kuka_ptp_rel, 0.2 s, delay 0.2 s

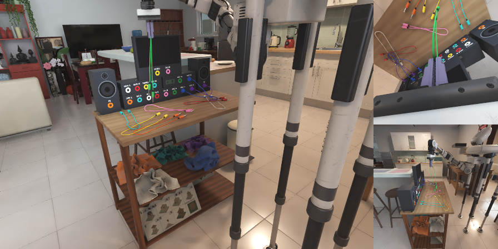R joints 27 118 -76 77 111 -107 82, 759 153 1218, 8 -3 -100, 43 90 1, 3. Torso joints 654. Base. Camera -313 671 1209, 77 -51 -39, -57 -82 -5

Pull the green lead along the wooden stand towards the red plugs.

PTP_REL {A1 -0.12, A2 0.16, A3 0.05, A4 -0.32, A5 0.06, A6 -0.22, A7 0.34}
GRIP(3.8)
